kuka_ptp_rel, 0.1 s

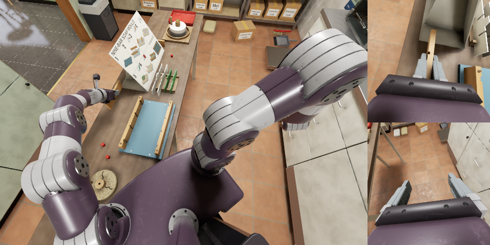R joints 106 2 33 122 109 43 22, 98 -585 232, 49 -64 -60, -77 -64 6, 94. L joints -10 57 32 42 -108 -26 -96, 685 -18 82, 51 -51 -69, -71 -71 0, 16. Torso joints 712. Base. Camera -5 -38 769, 39 -26 -88, -56 -83 0

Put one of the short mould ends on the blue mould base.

L: PTP_REL {A1 0.21, A2 -1.61, A3 1.56, A4 0.33, A5 0.68, A6 -0.94, A7 -1.78}
L: GRIP(0.0)
